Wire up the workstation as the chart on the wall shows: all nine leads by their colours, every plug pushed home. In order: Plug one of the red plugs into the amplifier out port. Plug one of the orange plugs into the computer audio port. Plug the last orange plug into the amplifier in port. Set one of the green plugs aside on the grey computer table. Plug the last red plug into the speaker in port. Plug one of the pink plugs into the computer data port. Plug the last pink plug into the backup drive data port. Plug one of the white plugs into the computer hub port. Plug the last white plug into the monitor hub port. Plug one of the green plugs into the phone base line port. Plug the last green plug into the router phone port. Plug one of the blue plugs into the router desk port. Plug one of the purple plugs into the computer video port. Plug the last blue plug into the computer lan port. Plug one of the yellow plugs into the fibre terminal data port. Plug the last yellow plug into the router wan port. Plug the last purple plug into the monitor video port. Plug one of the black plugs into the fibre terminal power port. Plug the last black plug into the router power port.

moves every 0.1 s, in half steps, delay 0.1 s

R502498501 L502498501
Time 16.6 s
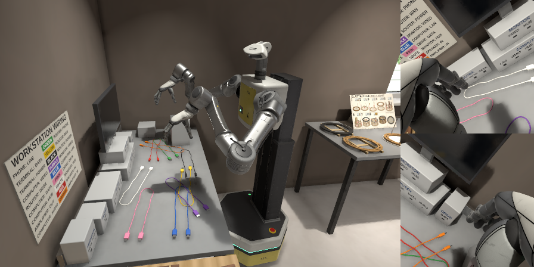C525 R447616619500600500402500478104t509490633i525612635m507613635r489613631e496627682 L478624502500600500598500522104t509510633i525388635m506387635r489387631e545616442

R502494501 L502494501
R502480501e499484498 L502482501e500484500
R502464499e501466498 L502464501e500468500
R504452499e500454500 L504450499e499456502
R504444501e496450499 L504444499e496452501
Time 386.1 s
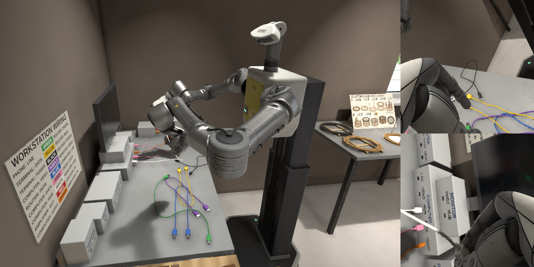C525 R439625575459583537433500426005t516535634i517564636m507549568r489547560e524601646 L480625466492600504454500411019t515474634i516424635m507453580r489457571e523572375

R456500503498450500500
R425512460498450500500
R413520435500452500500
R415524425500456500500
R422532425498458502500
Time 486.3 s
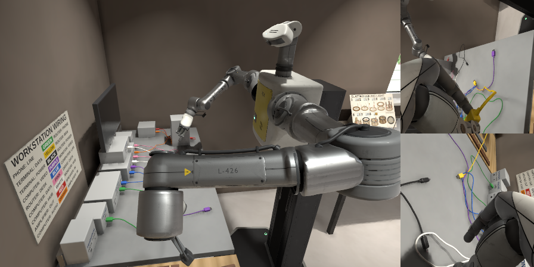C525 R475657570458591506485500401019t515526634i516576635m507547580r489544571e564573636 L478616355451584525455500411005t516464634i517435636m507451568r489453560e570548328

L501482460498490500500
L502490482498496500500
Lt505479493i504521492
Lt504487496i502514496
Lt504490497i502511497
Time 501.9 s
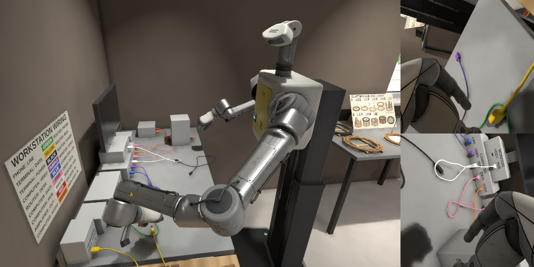C525 R508660605473585546414500448019t515526634i516576635m507547580r489544571e624602621 L456678417479584551408500461016t515472634i516426636m507453580r489457571e520606360

L502502502500502500500t500497500i500502500
L503520506500506500500t500498500i500503500
L505536512498508500500t501488497i502511497m500500499r500500499
L505536510t500498500i500502500m500499500r499500500
L504528502t500497499i500503499r499500500e493508513
L504526498500500500500t501486496i502514496m500500498r500500498
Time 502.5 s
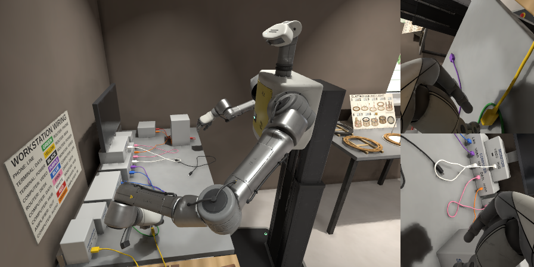C525 R508660605473585546414500448019t515526634i516576635m507547580r489544571e624602621 L457685420481584551406500465006t516465634i517432635m507453580r489457571e518610365

L502524498t500502501i500499501m500500501r501500500
L502524500t500497500i500502500m499500500r501500500
L502520500t498511503i498490503m500500502r500500501
L502514500t499508501i499494501r500500501
Li499494501
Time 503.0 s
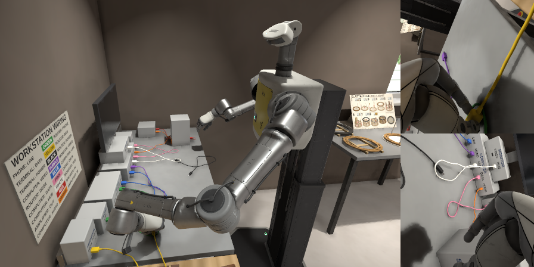C525 R508660605473585546414500449019t515526634i516576635m507547580r489544571e624602621 L457691420482584551406500465003t516463634i517435635m507453580r489457571e517612367

Lt500501500i500499500
hold
hold
Lt500499500
L500498498
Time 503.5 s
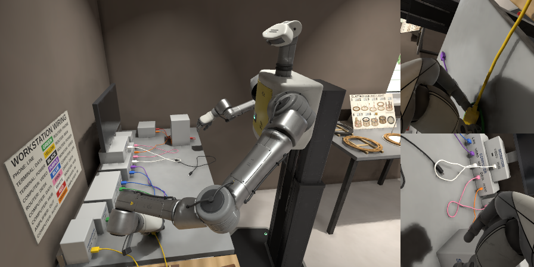C525 R508660605473585546414500448019t515526634i516576635m507547580r489544571e624602621 L457691419481584551406500465010t516468634i517431635m507453581r489457571e517612367

hold
hold
hold
hold
Lt501496500i500503500
Lt501495500i500505500
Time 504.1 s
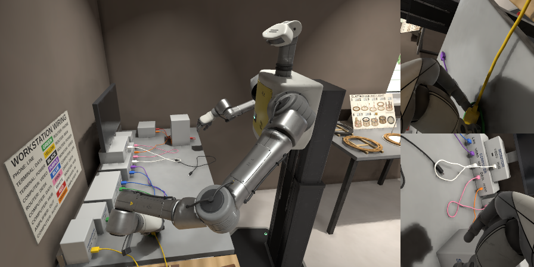C525 R508660605473585546414500448019t515526634i516576635m507547580r489544571e624602621 L457691419481584551406500465009t516467634i517431635m507453581r489457571e517612367

Lt501495500
Lt501495500i501505500
Lt500499500i500502500
Lt500493498i501507498m500500498r500500499
Lt501487495i502513495m500500496r500500497
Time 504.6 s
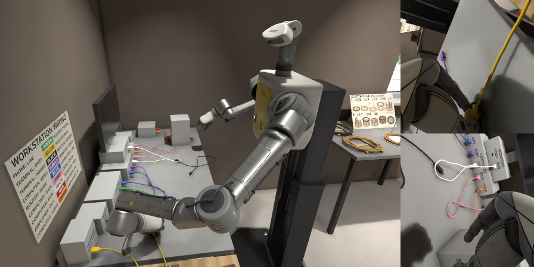C525 R508660605473585546414500448019t515526634i516576635m507547580r489544571e624602621 L457691419481584551406500465002t516463635i517436636m507453581r489457571e517612367

Lt502483494i503516494
Lt501484494m500500497r500500497
Lt501484494i502515494m500500497r500500497
Lt501484494m500500497r500500497
Lt501484494m500500497r500500497
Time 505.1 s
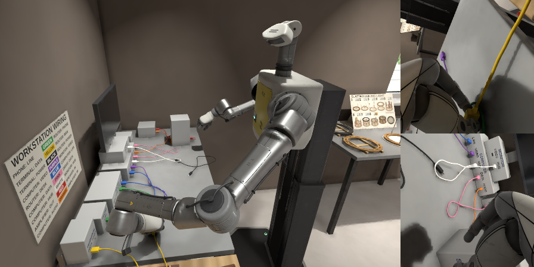C525 R508660605473585546414500448019t515526634i516576635m507547580r489544571e624602621 L457691419481584551406500465000t517461634i517438635m507453576r489457567e517612367

Lt502484494m500500497r500499497
L500494500t502484495m500500497r500499497
L496486502t502484495m500500497r500499497
L489484507500496500500t502484494m500500497
L479488516500486500500t502483494m500500497r500499498
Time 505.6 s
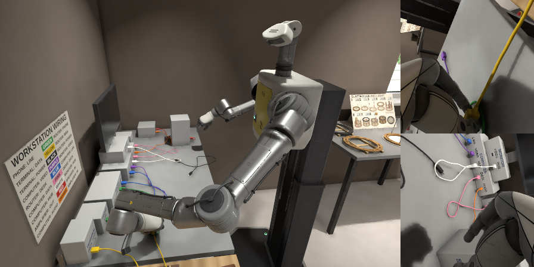C525 R508660605473585546414500448019t515526634i516576635m507547580r489544571e624602621 L456689420481584551406500465000t517461634i517438635m507452571r489455562e516611367

L472496522500478500500t502483494m500499498
L470502523500476500500t502484494r500498499
L478508518502482500500t502484494
L491510507t502484494
L500508500500498502500t502483494
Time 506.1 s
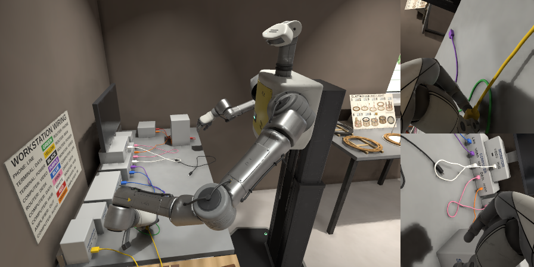C525 R508660605473585546414500448019t515526634i516576635m507547580r489544571e624602621 L449690425474584547413501450000t517461634i517438635m507451568r489453560e515613370

Lt502483494
Lt502483494
Lt502484494
Lt502484494
Lt500492498i501508498
Lt500499500i500500501
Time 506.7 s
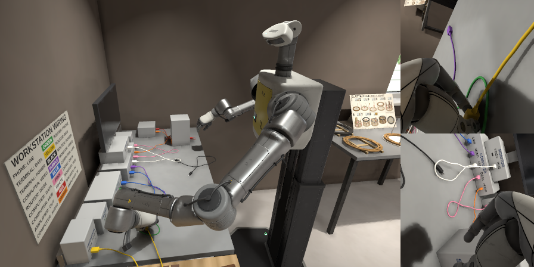C525 R508660605473585546414500448019t515526634i516576635m507547580r489544571e624602621 L449691425473584547414500450000t517461634i517438635m507451568r489453560e515613371

Lt500501500i500499500
hold
Lt500501500i500500499
Li500499500
Lt499503500i499497500
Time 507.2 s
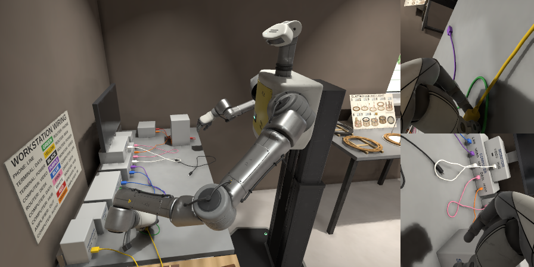C525 R508660605473585546414500448019t515526634i516576635m507547580r489544571e624602621 L449691425473584547414500450004t516464634i517436635m507451568r489453560e515613371

hold
hold
hold
hold
hold
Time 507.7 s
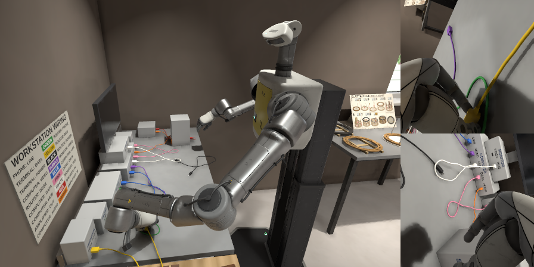C525 R508660605473585546414500448019t515526634i516576635m507547580r489544571e624602621 L449691425473584547414500450008t516466634i517433635m507451568r489453560e515613371

L502492498
L502476498
L502464500
L502456498m500501503r500501503e498476482
L502464498t500501500i500499500m500502505r500503506
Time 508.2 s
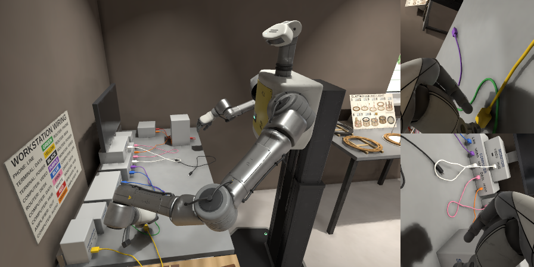C525 R508660605473585546414500448019t515526634i516576635m507547580r489544571e624602621 L449685425473584547414500450008t516466634i517433635m507451568r489453560e516612368

L502482498m500503505r500503507
Li500499500m499500507r500502507
L500498500
Lr500500503
L504504500t500504500i500497500m500500502
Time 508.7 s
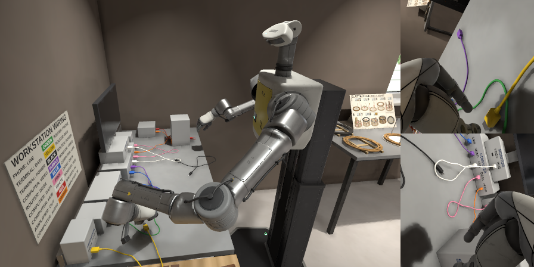C525 R508660605473585546414500449019t515526634i516576635m507547580r489544571e624602621 L449682425473584547414500450009t516467634i517431635m507453577r489457570e516609366

L506512499500498500500m500500502
L506518497m500500502
L504518496
L504520498m500500501
L502524500
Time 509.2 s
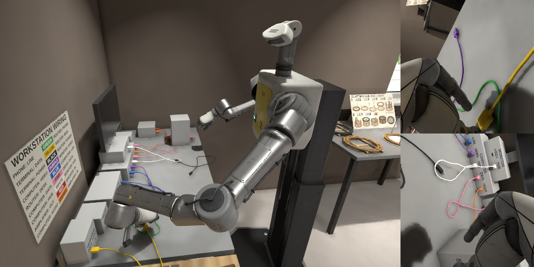C525 R508660605473585546414500448019t515526634i516576635m507547580r489544571e624602621 L449686424473584547414500449014t515471634i517429635m507453580r489457571e516611367

L502524500
L502520500
L502514498
hold
hold
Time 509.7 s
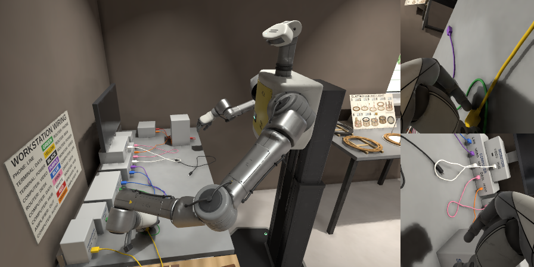C525 R508660605473585546414500448019t515526634i516576635m507547580r489544571e624602621 L449691424473584547414500449014t515471634i517429635m507453580r489457571e516614370

hold
L500500498t500498500i499501500
Lt501495500i500504500
hold
L500500500t501495500i501506500
Lt501496500i501506500
Lt501496500i501506500
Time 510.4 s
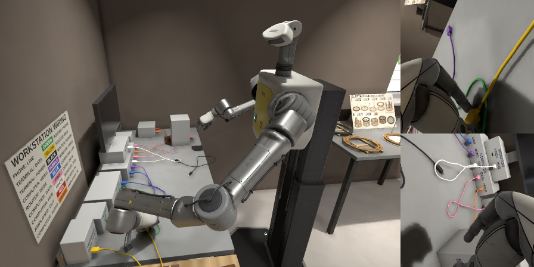C525 R508660605473585546414500448019t515526634i516576635m507547580r489544571e624602621 L449691424473584547414500449007t516465634i516432636m507453580r489457571e516613370

Lt500499500i500503499
Lt501491497i502512496m500500498r500500499
Lt502481493i504521492m500500496r500500497
Lt503474490i505526490
L502500498t502476491m500500497r500500497
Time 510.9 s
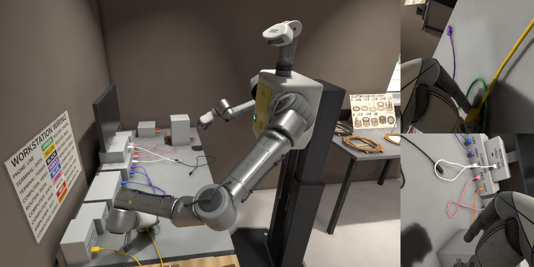C525 R508660605473585546414500448019t515526634i516576635m507547580r489544571e624602621 L449691425473584547414500449004t516464634i517434636m507453577r489457569e516614370

Lt502476491i501525489m500500497r500500497
Lt503476491m500500497r500500497
L503508494t502475490i494521490m500500497r500500497
L500494498t503475490m500500497r500499497
L500472500t502475490i500523490m500500497r500499497
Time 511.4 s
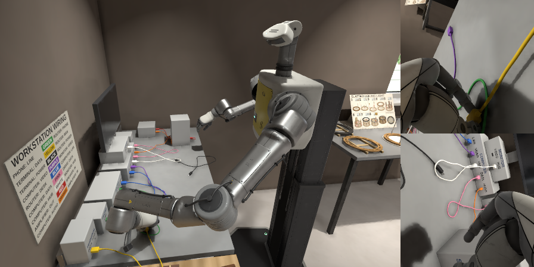C525 R507660605473585546414500448019t515526634i516576635m507547580r489544571e624602621 L449691424473584547414501449004t516464634i517435635m507453572r489456564e516613370

L503438492500498502500t501482494i503518494m500500497
L506416480500494500500t499489497i502512497m500500497r500499498e512458453
L505400468502490500500t499488496i503514495m500499498e513446445
L503392462502488500500t498485495i503517494m500499498r499499499
L503386460502486498500t498482494i503519493m500499499r499499499
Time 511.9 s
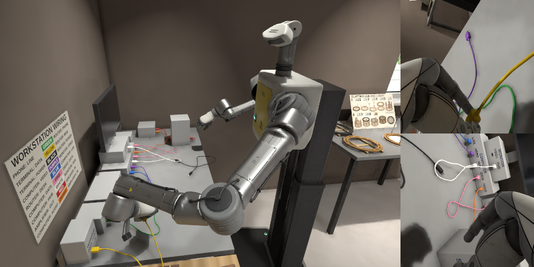C525 R508660605473585546414500448019t515526634i516576635m507547580r489544571e624602621 L449671420469584545417500444005t516465634i518436635m507452568r489455561e519605360

L503386462502484498500t498479492i503520492
L503384466502484498500t498476491i504522490e524440456
L505384470502484498500t498474490i504525489e524436460
L502382472502482498500t497475490i503524489e521436466
L502382472504480498500t496475490i500523490e525440468
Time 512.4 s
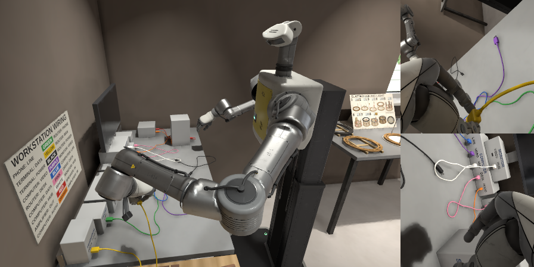C525 R508659605473585546414500448019t515526634i516576635m507547580r489544571e624602621 L450637409463584539428500430005t516465634i517436635m507451568r488454560e528585344

L504382474504480498500t496475490i504525489e525440472
L504382474502480498500t496474490
L504384474502480498500t495474490
L504384474502478498500t494475490i501523490
Re496500502 L502384476502478498500t494475490i500522490e521440486
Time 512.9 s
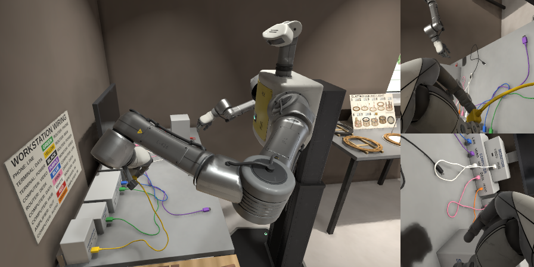C525 R508659605473585546414500448019t515526634i516576635m507547580r489544571e624602621 L450605402457584532444503417005t516465634i522436635m507451568r488454560e536568337

L500390482502478500500t494475490e515444491
L487426509502478500500t493476490i497521491e500468500
L473470538502478500500t493478492i494516493e479494510
L465528555502478500500t494476491i496520491e475516512
R500500500 L468574564502478500500t493476491i501524489e477536512
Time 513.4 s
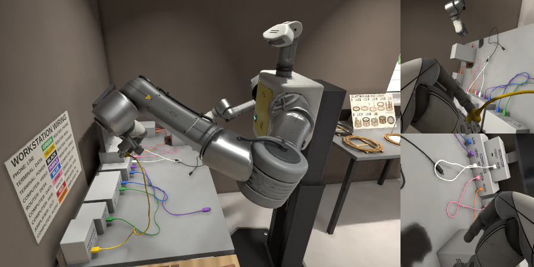C525 R508660605473584546414500449019t515526634i516576635m507547580r489544571e624602621 L446590404451584524461504408005t516464633i520435635m507451568r488454560e536560337

L472590566502478500500t493476491i502525489e479542512
L474596566502478502500t492476491e472546518
L474596566504478502500t492475490i505526488
L474598568502478502500t492475490
L472596568502480502500t492475490i505526489
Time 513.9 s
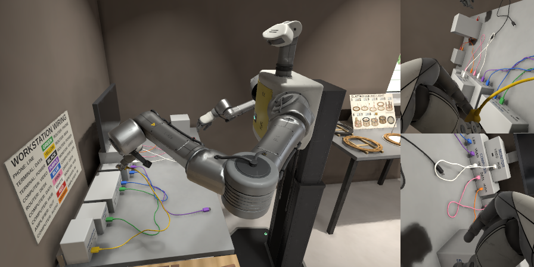C525 R508659605473584546414500448019t515526634i516576635m507547580r489544571e624602621 L436617424448585514483506402005t516465634i518436635m507452568r488454560e526574343

L472596568502480502500t492475490i504525489
L472596566502480504500t492475490
L474596566502482504500t492475490
L474598566502482502500t492475490
L474598566500482502500t492475490
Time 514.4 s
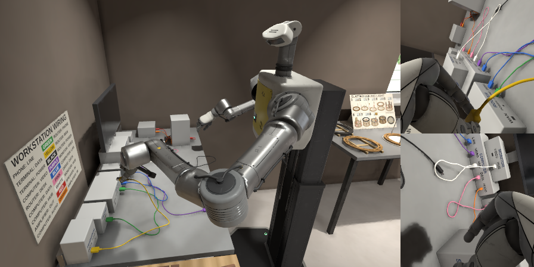C525 R508659605473585546414500449019t515526634i516576635m507547580r489544571e624602621 L428640439447584506499507400005t516465634i518436635m507451568r488454560e519589352

L474600564500484504500t492475490
L475600562502486504500t492475490
L479594554502488502500t492475490
L484586541500490502500t492475490
L490570521500490504500t492475490
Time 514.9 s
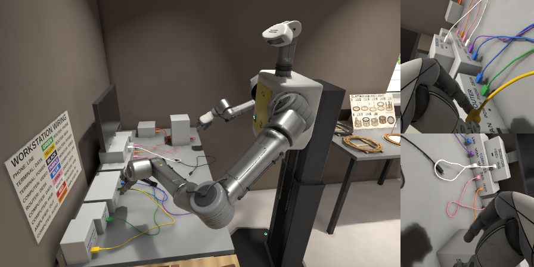C525 R508660605473585546414500448019t515526634i516576635m507547580r489544571e624602621 L420666455446584500512508401005t516465634i518436635m507451568r488454560e514612371

L494556505501488506500t492475490
L494552497501488506500t492475490
L494552495502488504500t492475490
L494548497500490504500t492475490
L496538498500492504500t492475490
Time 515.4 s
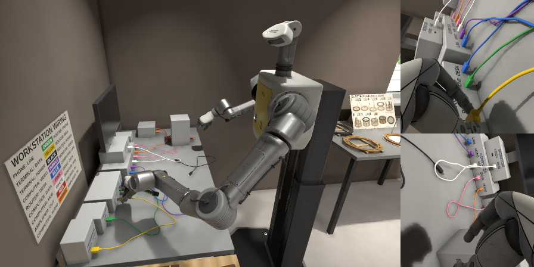C525 R508659605473585546414500449019t515526634i516576635m507547580r489544571e624602621 L417681456444583495522510403005t516465634i518436635m507451568r488454560e517625381

L498522498500494502500t492475490
L498512498t493478492i503521491
Lt495486496i501514495r500499500
L502500498500500502500t496489497i500510497
Lt496488497
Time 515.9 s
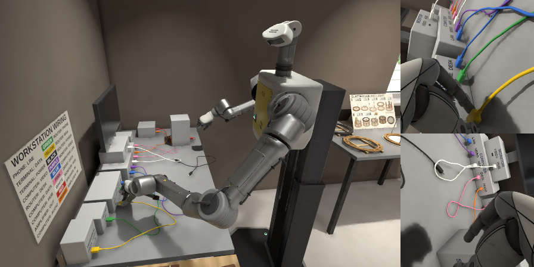C525 R508660605473585546414500448019t515526634i516576635m507547580r489544571e624602621 L416686456444582493526510404006t516466634i519436635m507451568r488453560e519629386

Lt496487496
Lt496488496i501511496
L502498500498508498500t496488497i501512496
L502498500498514498500t496488497
L500498500498514498500t496487496i502513496
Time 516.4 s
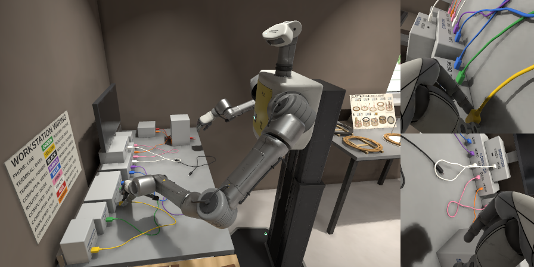C525 R508660605473585546414500449019t515526634i516576635m507547580r489544571e624602621 L416685457444582495522509403006t516466634i518436635m507451568r488453560e518628385

L500498498498512496500t496488496i501511496
L500498498t496485495i502514495
L498498498t496483494i502517494
L494496497t496488496i501511496
L494498497t496488496
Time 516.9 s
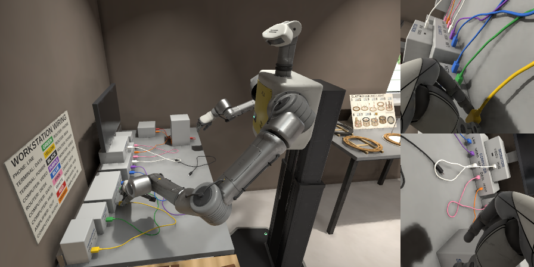C525 R508660605473585546414500448019t515526634i516576635m507547580r489544571e624602621 L415686457445583498516507402006t516465634i518436635m507451568r488453560e513622383

L494498497t496488496
L494498497t496488496
Lt496488497
Lt496485496i502514496
Lt495483494i502517494
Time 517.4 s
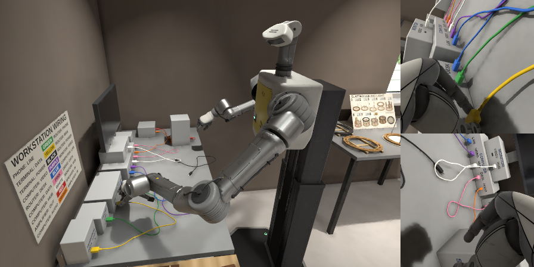C525 R508660605473585546414500449019t515526634i516576635m507547580r489544571e624602621 L414686457445584498515508401006t516466634i518436635m507451568r488453560e512620384

Lt495480493i503519493
Lt496474490i504526489r500501501
Lt498462482i506537479m500500501
L498498498t499458479i506540476
L494498497t499458478
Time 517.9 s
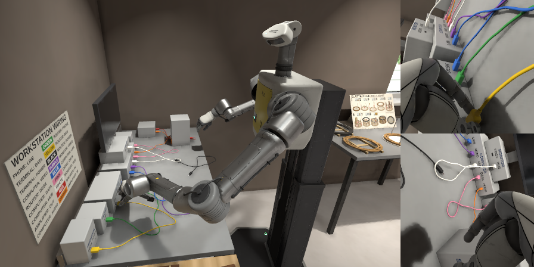C525 R508660605473585546414500448019t515526634i516576635m507547580r489544571e624602621 L414686457445584498516508402005t516465634i519437635m507452568r488454561e512620384

L490498497t498458479m500500499r500500499
L486498497t498459479i506541475
L486498497t497459479
L484498497t497459479
L482498496t497459479
